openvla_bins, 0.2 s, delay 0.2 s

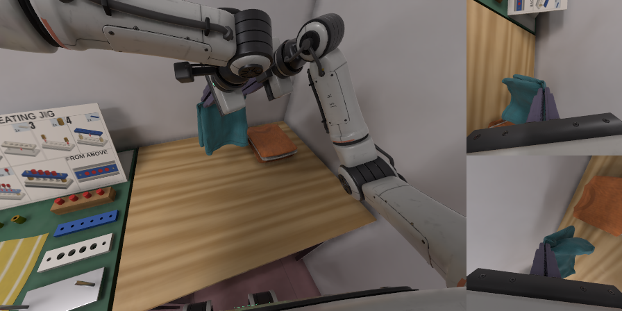R 31 -207 506, -48 1 88, 36 91 18, 3. L -77 -158 452, -38 -3 92, -36 -91 -18, 5. Base. Head -7 46. Camera 1283, 0 -70 -72

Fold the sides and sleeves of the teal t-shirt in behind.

127 128 128 128 128 128 7 128 128 128 128 128 128 8 128 128 109 128 128
